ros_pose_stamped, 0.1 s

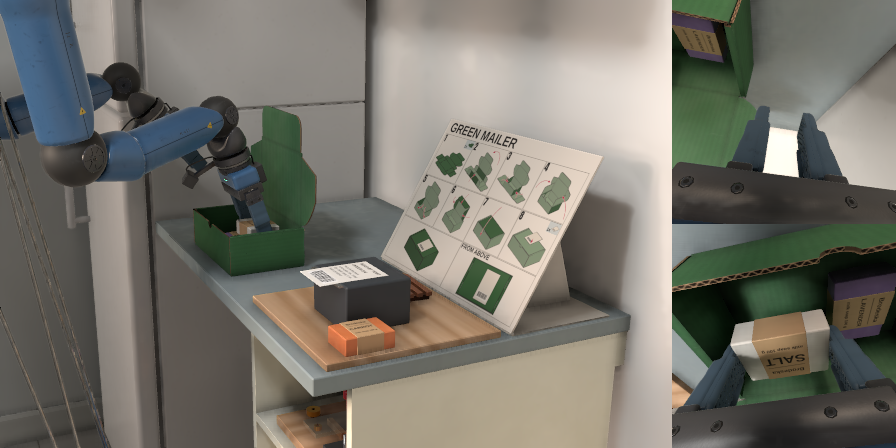R 479 -30 911, 31 0 -95, -1 100 0, 79. L 429 190 999, 64 0 -77, 0 100 0, 30. Base. Camera -56 -1518 1350, 41 87 -27, 90 -43 0
right_pose: {position: {x: 0.4786, y: -0.0302, z: 0.9106}, orientation: {x: -0.005, y: 0.988, z: -0.001, w: 0.156}}
right_gripper: {position: 0.0793}
left_pose: {position: {x: 0.4287, y: 0.1902, z: 0.9988}, orientation: {x: -0.002, y: 0.940, z: 0.001, w: 0.342}}
left_gripper: {position: 0.0303}
base: {forward: 0.0000, left: 0.0000, turn_left: 0.000}

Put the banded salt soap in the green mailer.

right_pose: {position: {x: 0.4778, y: -0.0298, z: 0.8783}, orientation: {x: -0.005, y: 0.988, z: 0.000, w: 0.157}}
right_gripper: {position: 0.0715}
left_pose: {position: {x: 0.4289, y: 0.1902, z: 0.9988}, orientation: {x: -0.002, y: 0.940, z: 0.000, w: 0.342}}
base: {forward: 0.0002, left: 0.0000, turn_left: 0.000}
